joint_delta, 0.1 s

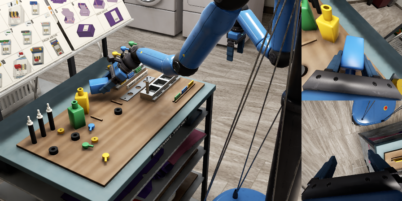R joints 28 -12 127 0 -115 -28, 312 -339 121, 0 0 -100, 0 100 0, 94. L joints -17 26 56 -49 -63 -95, 684 192 75, 54 54 -64, 76 -64 10, 54. Torso joints 804. Base. Camera -419 1220 941, 53 -66 -54, -79 -61 -3

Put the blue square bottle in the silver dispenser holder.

R500501499500500500500 L469452640560434651492 B500500500
